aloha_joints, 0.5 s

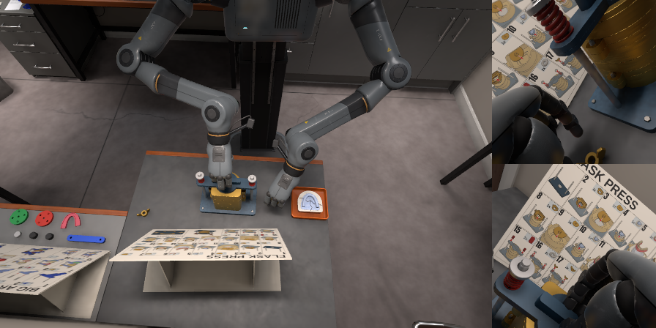R joints 28 51 -53 120 17 -75 70, 543 -134 162, 1 1 -100, 100 -4 1, 8, tips 17 33 123, 24 58 124, 6 57 124, -14 43 56. L joints 41 40 -74 96 24 -44 48, 555 24 46, 0 0 -100, -84 55 0, 21, tips 17 -20 124, 26 -72 125, 6 -44 75, -13 -40 66. Torso joints 805. Base. Camera 931 -74 926, -50 0 -86, 0 100 0
[0.712, 0.696, -1.287, 1.674, 0.420, -0.771, 0.837, 0.22, 0.017, -0.020, 0.124, 0.026, -0.072, 0.125, 0.006, -0.044, 0.075, -0.013, -0.040, 0.066, 0.484, 0.883, -0.919, 2.088, 0.295, -1.310, 1.222, 0.09, 0.017, 0.033, 0.123, 0.024, 0.058, 0.124, 0.006, 0.057, 0.124, -0.014, 0.043, 0.056, 0.805, 0.000, 0.000, 0.000]

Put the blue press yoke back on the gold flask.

[0.711, 0.696, -1.287, 1.675, 0.419, -0.771, 0.838, 0.22, 0.017, -0.020, 0.124, 0.026, -0.072, 0.125, 0.006, -0.044, 0.076, -0.013, -0.040, 0.066, 0.489, 0.885, -0.911, 2.096, 0.304, -1.320, 1.219, 0.14, 0.017, 0.030, 0.123, 0.025, 0.061, 0.124, 0.006, 0.061, 0.125, -0.013, 0.043, 0.056, 0.805, 0.000, 0.000, 0.000]
